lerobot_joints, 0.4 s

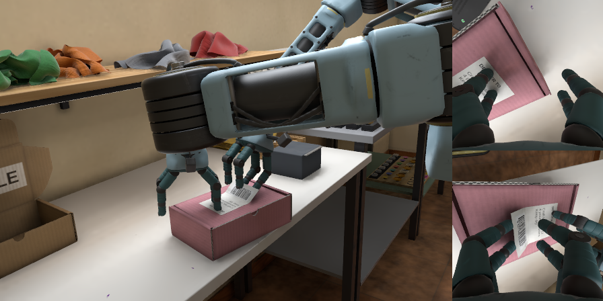R joints 120 9 -147 94 -15 22 123, 495 4 101, 9 48 -87, 17 86 48, 33, tips 18 -27 130, 19 23 131, -19 22 131, -19 -25 130. L joints 80 25 -90 75 80 -83 -81, 549 118 83, 3 2 -100, 67 75 4, 97, tips 19 57 131, 19 -57 131, -19 -57 131, -19 57 131. Torso joints 697. Base. Camera 7 653 428, 60 -74 -30, -79 -62 -5
{"right_j1.pos": 119.6, "right_j2.pos": 9.3, "right_j3.pos": -146.7, "right_j4.pos": 94.1, "right_j5.pos": -15.1, "right_j6.pos": 21.9, "right_j7.pos": 122.5, "right_grip.pos": 30, "right_thumb_x.pos": 18.3, "right_thumb_y.pos": -26.6, "right_thumb_z.pos": 130.3, "right_index_x.pos": 18.6, "right_index_y.pos": 22.6, "right_index_z.pos": 130.8, "right_middle_x.pos": -18.6, "right_middle_y.pos": 21.9, "right_middle_z.pos": 130.9, "right_ring_x.pos": -18.6, "right_ring_y.pos": -24.7, "right_ring_z.pos": 129.9, "left_j1.pos": 80.1, "left_j2.pos": 25.2, "left_j3.pos": -89.9, "left_j4.pos": 74.9, "left_j5.pos": 80.2, "left_j6.pos": -83.4, "left_j7.pos": -81.4, "left_grip.pos": 87, "left_thumb_x.pos": 18.5, "left_thumb_y.pos": 56.7, "left_thumb_z.pos": 131.1, "left_index_x.pos": 18.6, "left_index_y.pos": -56.7, "left_index_z.pos": 130.9, "left_middle_x.pos": -18.6, "left_middle_y.pos": -57.0, "left_middle_z.pos": 130.8, "left_ring_x.pos": -18.6, "left_ring_y.pos": 56.6, "left_ring_z.pos": 130.8, "t1.pos": 696.8, "forward.pos": 0.0, "left.pos": 0.0, "turn_left.pos": 0.0}

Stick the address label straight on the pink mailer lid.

{"right_j1.pos": 120.7, "right_j2.pos": -3.3, "right_j3.pos": -147.4, "right_j4.pos": 85.0, "right_j5.pos": -28.4, "right_j6.pos": 36.5, "right_j7.pos": 143.4, "right_grip.pos": 31, "right_thumb_x.pos": 18.4, "right_thumb_y.pos": -28.5, "right_thumb_z.pos": 129.7, "right_index_x.pos": 18.6, "right_index_y.pos": 17.0, "right_index_z.pos": 128.6, "right_middle_x.pos": -18.6, "right_middle_y.pos": 15.9, "right_middle_z.pos": 128.9, "right_ring_x.pos": -18.6, "right_ring_y.pos": -23.5, "right_ring_z.pos": 129.2, "left_j1.pos": 80.0, "left_j2.pos": 24.4, "left_j3.pos": -91.1, "left_j4.pos": 75.1, "left_j5.pos": 78.4, "left_j6.pos": -83.2, "left_j7.pos": -80.0, "left_grip.pos": 87, "left_thumb_x.pos": 18.5, "left_thumb_y.pos": 56.4, "left_thumb_z.pos": 131.2, "left_index_x.pos": 18.6, "left_index_y.pos": -57.0, "left_index_z.pos": 131.4, "left_middle_x.pos": -18.6, "left_middle_y.pos": -57.3, "left_middle_z.pos": 131.1, "left_ring_x.pos": -18.6, "left_ring_y.pos": 56.8, "left_ring_z.pos": 131.2, "t1.pos": 696.5, "forward.pos": 0.0, "left.pos": -0.1, "turn_left.pos": 0.0}
